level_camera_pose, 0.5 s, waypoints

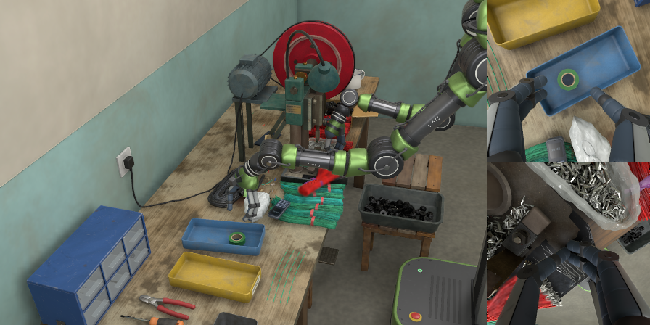R 305 1068 1800, 0 100 0, 84 0 54, 0, tips 0 -6 145, 12 6 146, -12 5 146. L -79 1000 1342, -28 92 -28, -71 0 70, 65, tips 0 42 145, 12 -40 147, -12 -41 147. Camera 1085, -3 52 85, 100 6 0
R576767700500600500584500554000t500500500i500500500m500500500 L480750585472592472429500570065t500500500i500500500m500500500

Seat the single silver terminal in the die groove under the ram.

R577764700498600503584500554000t500501499i500498499m500499500 L480750585472592472429500570066
